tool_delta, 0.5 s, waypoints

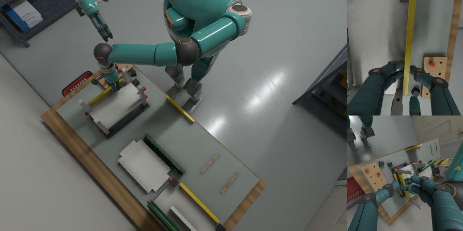R -256 776 621, 40 80 -45, 35 -59 -73, 23, tips 0 -21 145, 12 20 147, -12 20 147. L -263 960 481, -8 99 -9, -68 1 73, 7, tips 0 16 146, 12 -8 147, -12 -8 146. Base. Camera 1092, 1 94 34, 100 -1 0

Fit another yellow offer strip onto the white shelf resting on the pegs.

R500500500500500500501t500500500i500500500m500500500 L500500497500500500520t500508500i500488500m500489500 B500500500
